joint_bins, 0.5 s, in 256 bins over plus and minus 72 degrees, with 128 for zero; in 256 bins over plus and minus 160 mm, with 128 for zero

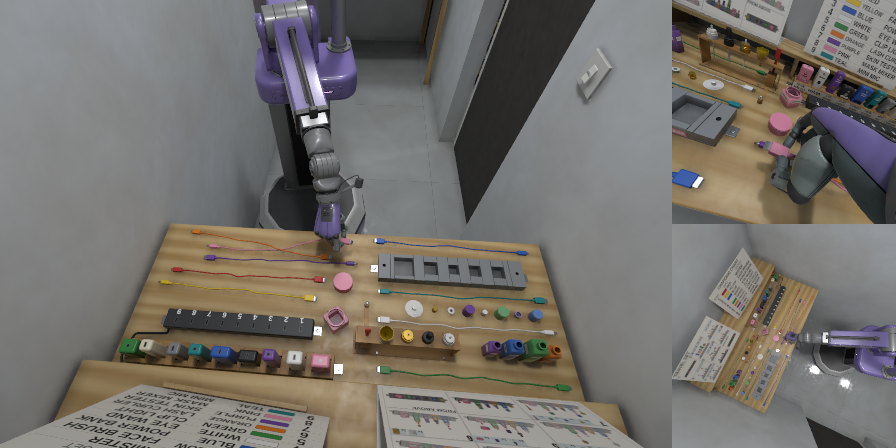R joints -9 73 18 -7 -34 39, 650 112 63, 9 29 -95, 94 -33 -1, 0, tips 18 34 104, 19 61 104, 7 32 70, -8 28 64, -17 31 56. Torso joints 692. Base. Camera 1130 62 891, -55 4 -83, 9 100 -2

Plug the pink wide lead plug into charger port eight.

129 151 150 98 83 123 1 128 131 126 128 125 126 128 128 128 128 128 128 128 128 128 128 128 128 128
